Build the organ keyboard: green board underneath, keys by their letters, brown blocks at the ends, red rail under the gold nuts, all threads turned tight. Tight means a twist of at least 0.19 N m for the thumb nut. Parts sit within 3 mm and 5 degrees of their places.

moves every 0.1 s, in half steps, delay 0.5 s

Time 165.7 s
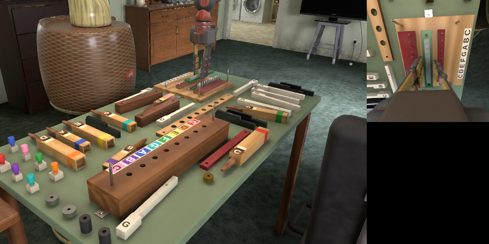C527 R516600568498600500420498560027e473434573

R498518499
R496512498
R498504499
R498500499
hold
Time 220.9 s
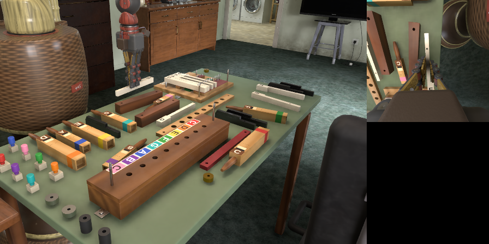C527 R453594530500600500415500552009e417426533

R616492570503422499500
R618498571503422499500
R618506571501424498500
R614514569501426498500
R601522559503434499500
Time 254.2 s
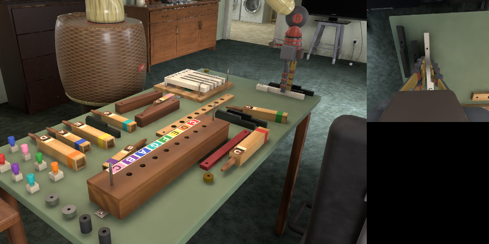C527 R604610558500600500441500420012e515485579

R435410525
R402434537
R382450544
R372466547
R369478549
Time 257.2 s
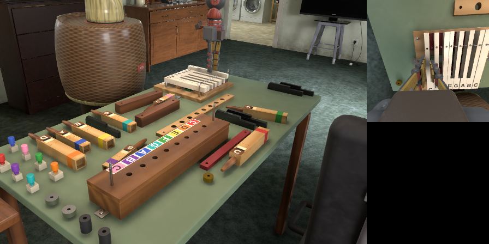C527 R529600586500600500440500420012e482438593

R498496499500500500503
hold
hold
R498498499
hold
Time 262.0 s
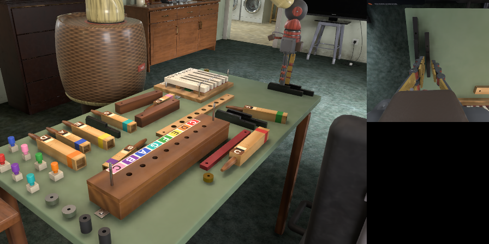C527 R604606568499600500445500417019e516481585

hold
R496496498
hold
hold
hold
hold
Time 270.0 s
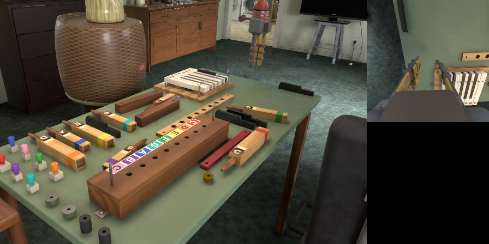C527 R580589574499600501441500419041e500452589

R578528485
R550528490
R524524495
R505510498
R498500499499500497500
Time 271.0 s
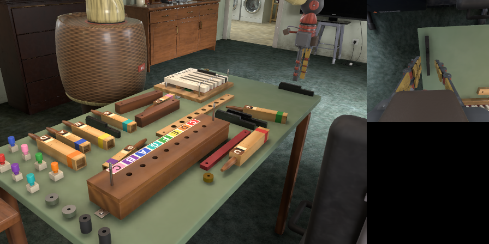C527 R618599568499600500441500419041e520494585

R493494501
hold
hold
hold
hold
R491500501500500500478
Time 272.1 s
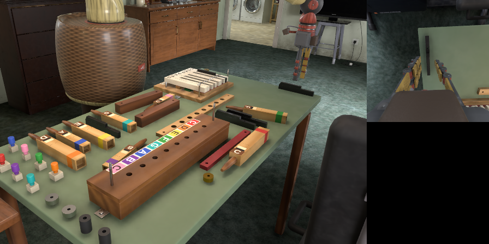C527 R618599568500600500441500419041e520493585

R496524498
R496516498
R496504498
hold
hold
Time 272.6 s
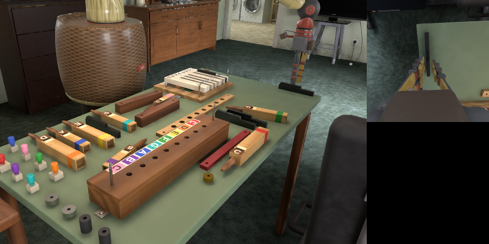C527 R617606569499600500441500419019e520495586

R496496500500500500488
Re497540501
Re497540501
hold
hold
hold
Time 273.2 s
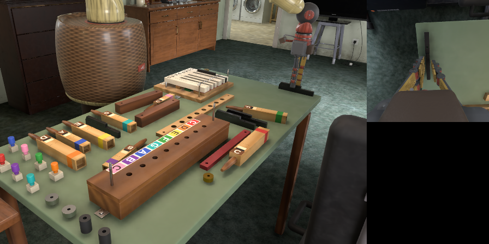C527 R617608569500600500441500419019e520497586

hold
hold
R496496500501500498496
hold
hold
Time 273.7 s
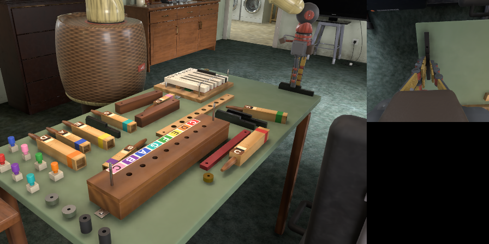C527 R617608569500600500441500419010e520498586

hold
hold
hold
R494480498
R494462500
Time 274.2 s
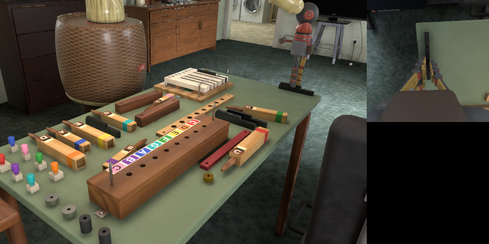C527 R617608569500600500441500419009e520498586

R491428501
R480408502
R453410504
R422432506501500503500
R397452509
R383460510
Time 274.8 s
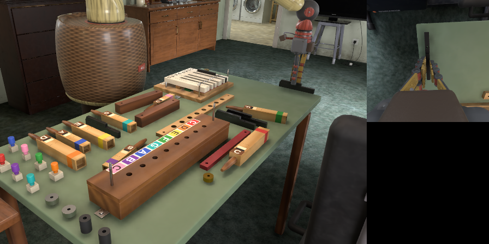C527 R616604569500600500441500419009e519495586

R372470512503500503500
R365476513
R361482511502500505500
R358488513
R360494513502500505500
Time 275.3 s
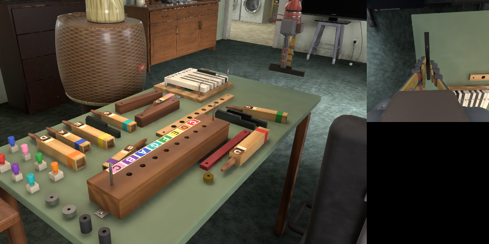C527 R597586571501600500441501419009e506462587

R360498513
R360502513503500503500
R358506513
R365512513503500503500
R378522512
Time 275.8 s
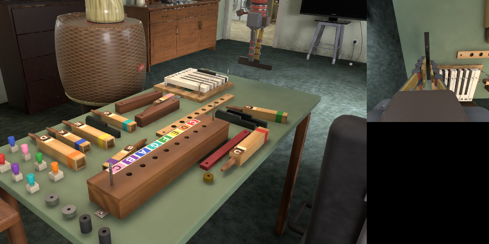C527 R567583574500600501441501419009e491444589

R406530508
R446534504
R480528500
R496516498
hold
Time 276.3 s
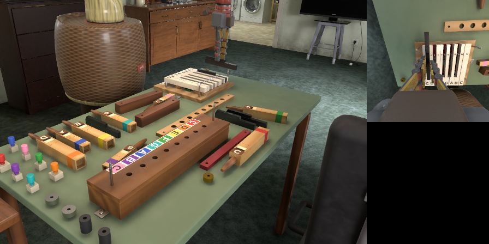C527 R532585577498600503441502420009e473432590

R496496498500500500500
R496494500
hold
R500500500
R500506500
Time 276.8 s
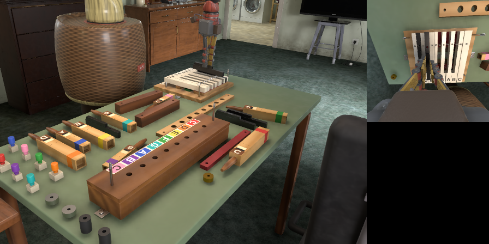C527 R523592577497600503441501420009e471433589

R498512499
R496516498
R496518498499500497500
R496518500
R497516501497500497500
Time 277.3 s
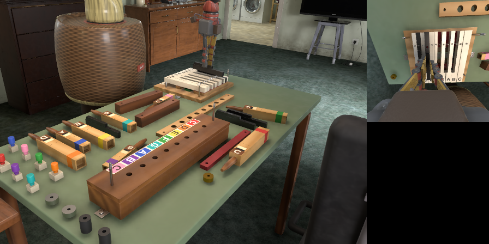C527 R523592578497600503441501420009e472433589

R495516502496500494500
R496514500
R496512500
R498506499
hold
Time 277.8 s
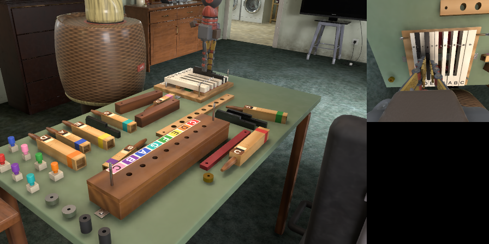C527 R523597578498600502441501420009e474436589

hold
hold
R496496498500500500510
R496498498500500500506
hold
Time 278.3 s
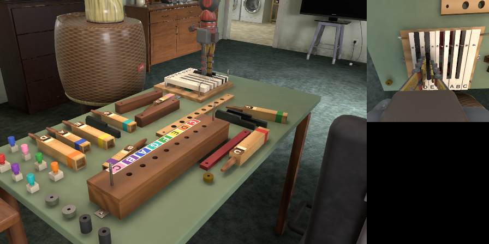C527 R522600578500600501441501420009e475437589

hold
R498496499
hold
hold
hold
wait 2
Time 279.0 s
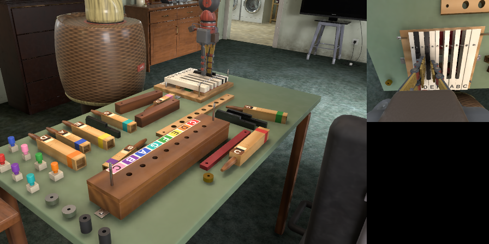C527 R522600578500600501441501420019e475437589

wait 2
R498482499
R503466497
R521444487
R542440476500500500525
R580452458
R608474443499498502500
R625490435
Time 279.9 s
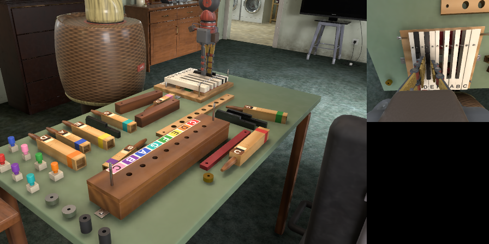C527 R522600578500600501441501420016e475437589

R625496435
R621500438
R619502437
R621508438497498497500
R621514438
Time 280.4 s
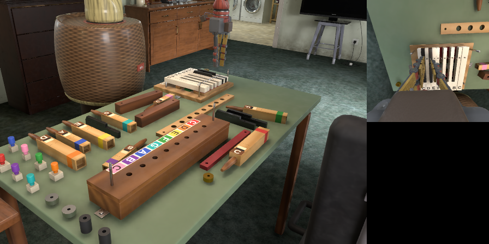C527 R541589569500600501441500419025e480438585

R610526444
R592532450
R560534466
R531526483
R508514497
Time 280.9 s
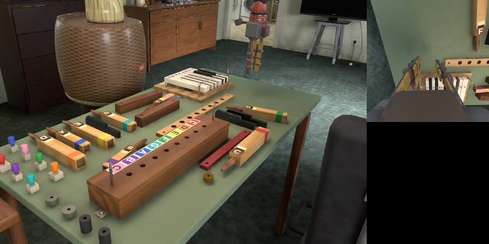C527 R573590554499600500442500418041e498456577

hold
hold
hold
hold
hold
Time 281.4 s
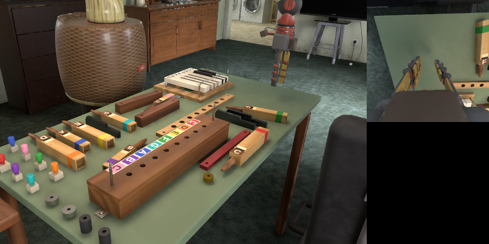C527 R591599545499600500442500419041e506471573

hold
B498494500
B496483500
R495496496 B492470500
B489459500
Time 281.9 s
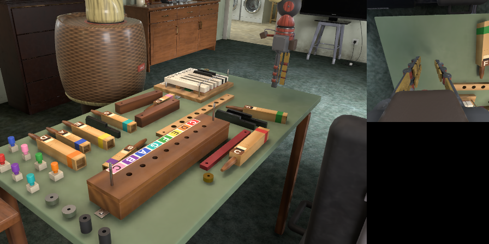C527 R591599545500600500442500418041e506471573

B486450500
B484443500
B483438499
B482435499
B483435499
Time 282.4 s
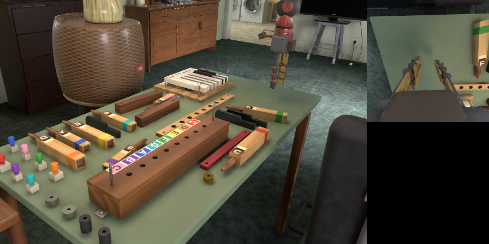C527 R587599541500600499442499418041e503470568

B483438500
B485444500
B487452500
B490462499
B493474499
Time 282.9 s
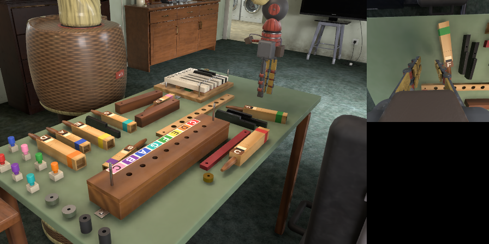C527 R567599513500600500442500419041e481471538

B496487500
hold
hold
hold
hold
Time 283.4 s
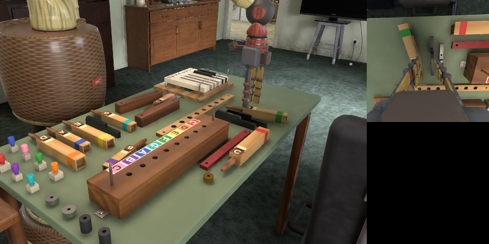C527 R552599492500600500442500419041e468471520

R493498501500500500476
R490504504
R491508507
R491510505
R494512504
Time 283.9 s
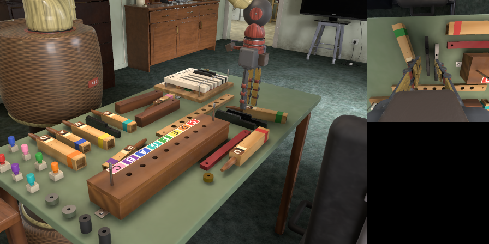C527 R551599491500600500442500419041e467471519

R495514502
R496516500
R496520500
R496522500
R498518499
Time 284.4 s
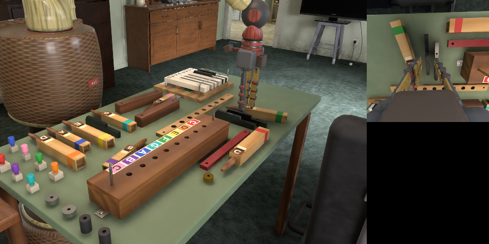C527 R550601492500600500442500419031e467471520

R498510499
hold
R496496498501500498500
R496494498501500498490
hold
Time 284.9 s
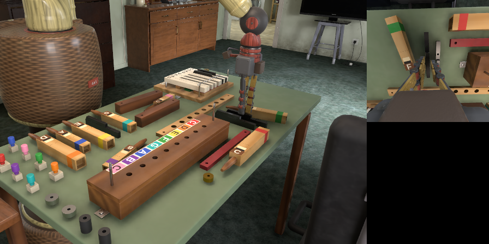C527 R550606493500600500442500419017e468474519

hold
hold
hold
hold
hold
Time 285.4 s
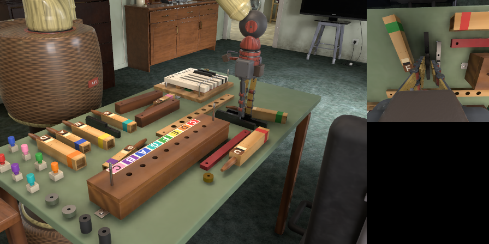C527 R550608492500600500442500419017e468475519

R497498501500500500496
hold
hold
hold
hold
hold
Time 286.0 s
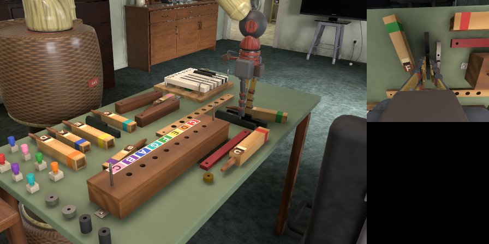C527 R550608493500600500442500419010e468475519

hold
R496482498
R496462498
R497428503
R491406516
R476406553
R459426593501500503500
